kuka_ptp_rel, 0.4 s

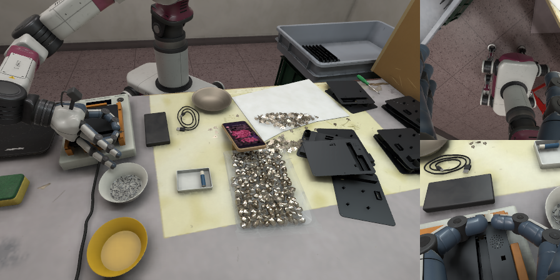R joints 150 134 58 91 122 83 -172, 358 -566 66, 60 63 -49, 70 -71 -4, 3, tips 0 -12 129, 23 93 137, 0 9 131, -23 92 138. L joints 149 47 75 110 121 96 -29, 500 209 323, 0 0 -100, 0 -100 0, 126, tips 0 76 145, 23 -74 147, 0 -74 147, -23 -74 147. Torso joints 120. Camera 787 -799 489, -38 59 -72, 82 57 4

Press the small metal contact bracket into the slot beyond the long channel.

R: PTP_REL {A1 -4.78, A2 -2.72, A3 3.42, A4 5.09, A5 -5.11, A6 -1.37, A7 5.15}
R: GRIP(0.0)
